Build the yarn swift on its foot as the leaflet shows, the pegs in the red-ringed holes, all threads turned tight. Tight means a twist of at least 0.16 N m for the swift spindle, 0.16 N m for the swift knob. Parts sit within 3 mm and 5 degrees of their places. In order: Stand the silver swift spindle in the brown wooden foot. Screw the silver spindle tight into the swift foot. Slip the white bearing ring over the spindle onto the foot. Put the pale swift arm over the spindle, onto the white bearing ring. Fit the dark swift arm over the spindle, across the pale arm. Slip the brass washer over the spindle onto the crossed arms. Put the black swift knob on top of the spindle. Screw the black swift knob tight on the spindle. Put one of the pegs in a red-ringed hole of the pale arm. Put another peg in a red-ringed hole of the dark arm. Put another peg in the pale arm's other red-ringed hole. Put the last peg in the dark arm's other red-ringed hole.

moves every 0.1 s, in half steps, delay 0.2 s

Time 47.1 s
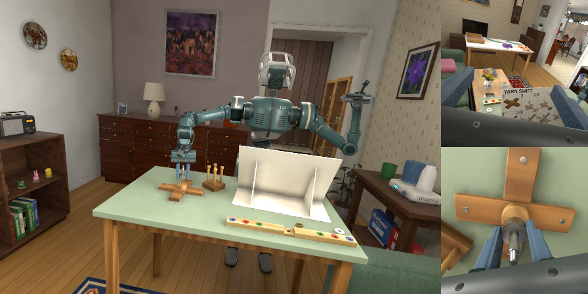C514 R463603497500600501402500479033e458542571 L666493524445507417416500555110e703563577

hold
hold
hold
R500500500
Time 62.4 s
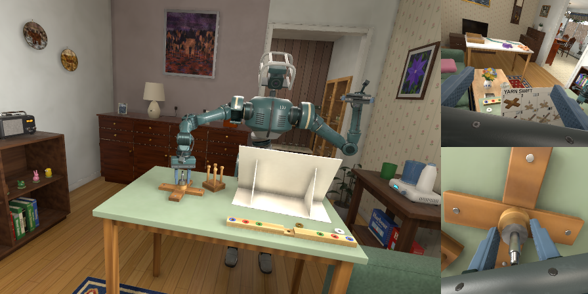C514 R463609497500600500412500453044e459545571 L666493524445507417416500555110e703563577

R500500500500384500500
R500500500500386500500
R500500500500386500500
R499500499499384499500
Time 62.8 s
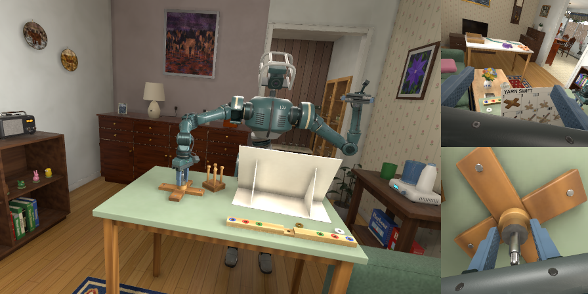C514 R463609497500600500465500406044e459544571 L666493524445507417416500555110e703563577

R499500499499384499500
R500500500500386500500
R501500501500386500500
R501500501500384500500
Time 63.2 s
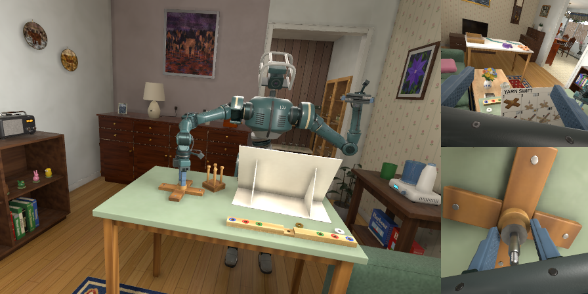C514 R463609497500600500554500416044e458543571 L666493524445507417416500555110e703563577

R500500500500388500500
R500500500500422500500e499490499
R500500500500466500500
hold
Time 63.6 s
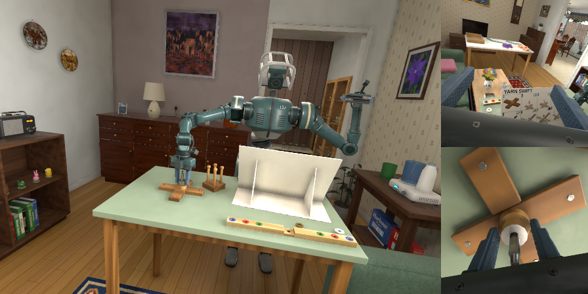C514 R463609497500600501598500479044e458542571 L666493524445507417416500555110e703563577

R500500500500500500500
R500500500500500500460
R500500500500500500460
R500500500500500500460
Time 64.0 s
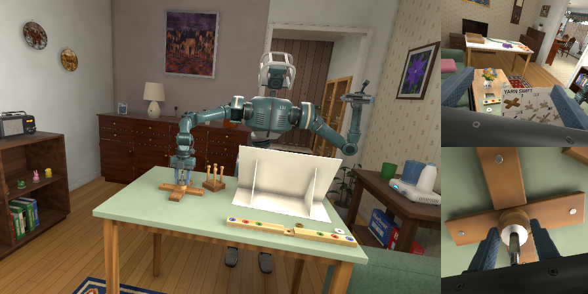C514 R463609497500600501599500486044e458541571 L666493524445507417416500555110e703563577

hold
R500500500500504500500
R500500500500538500500
R500500500500580500500
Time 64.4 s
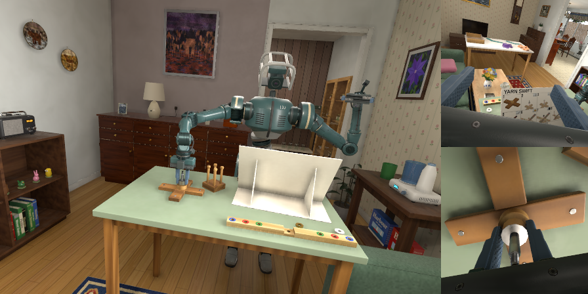C514 R463609497500600501599500486033e458541571 L666493524445507417416500555110e703563577

R500500500500606500500
R500500500500614500500
R500500500500616500500
R500500500500616500500
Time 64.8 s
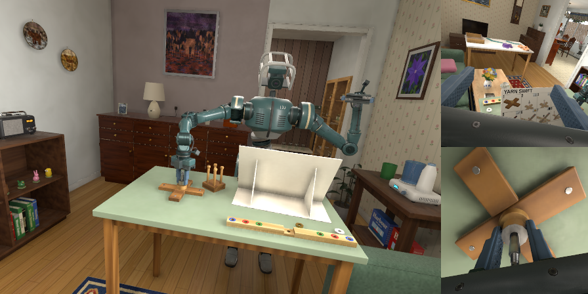C514 R463609497500600500582500443033e458542571 L666493524445507417416500555110e703563577

R500500500500616500500
R500500500501616499500
R500500500501614499500
R500500500503614500500
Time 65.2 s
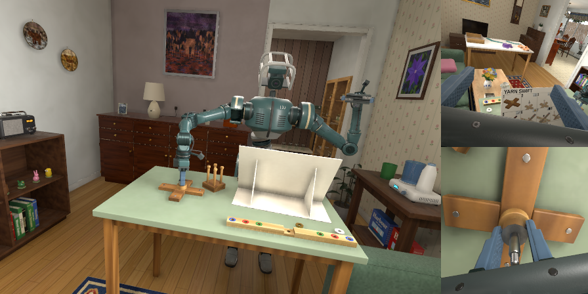C514 R463609497500600500503500400033e458543571 L666493524445507417416500555110e703563577

R500500500503616500500
R500500500503616500500
R500500500501616499500
R500500500501616499500
